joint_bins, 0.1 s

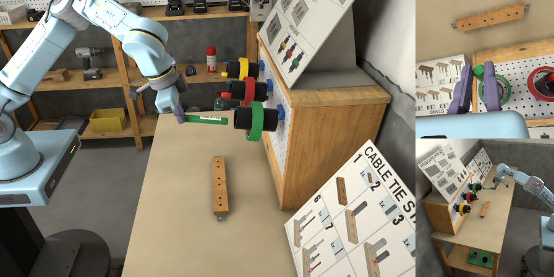R joints -31 47 -77 91 -96 -82 149, 624 -105 261, 30 0 -96, -1 100 0, 16. Torso joints 496. Camera 705 -761 643, -2 82 -57, 100 -1 -5

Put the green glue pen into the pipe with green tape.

129 128 129 127 128 128 129 0 128
